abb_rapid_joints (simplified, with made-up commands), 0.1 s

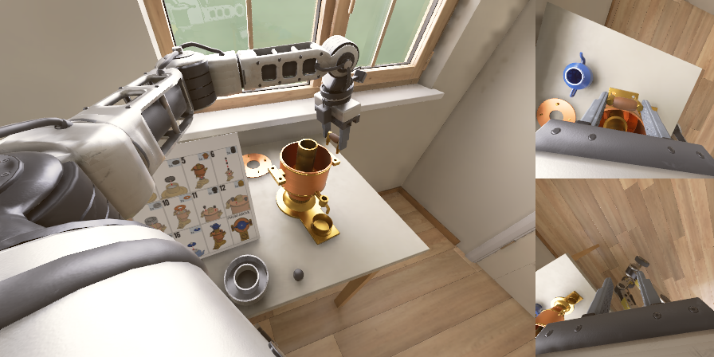R joints 0 125 17 118 -51 87 80, 320 -320 364, 0 0 -100, -73 -68 0, 42. L joints 89 40 -85 78 -95 80 14, 577 214 218, 22 -10 -97, -41 -91 0, 57. Torso joints 398. Base. Head 40 45. Camera 102 53 524, 54 46 -70, 65 -76 0
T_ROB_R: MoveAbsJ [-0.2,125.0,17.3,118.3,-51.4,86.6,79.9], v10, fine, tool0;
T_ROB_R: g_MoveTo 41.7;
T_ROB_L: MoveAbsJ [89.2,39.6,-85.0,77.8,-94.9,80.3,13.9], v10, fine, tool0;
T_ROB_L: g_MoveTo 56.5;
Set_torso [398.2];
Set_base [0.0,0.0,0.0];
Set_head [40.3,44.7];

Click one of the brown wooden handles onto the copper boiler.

T_ROB_L: MoveAbsJ [88.4,39.7,-85.2,78.1,-95.4,79.4,14.0], v60, fine, tool0;
T_ROB_L: g_MoveTo 46.7;
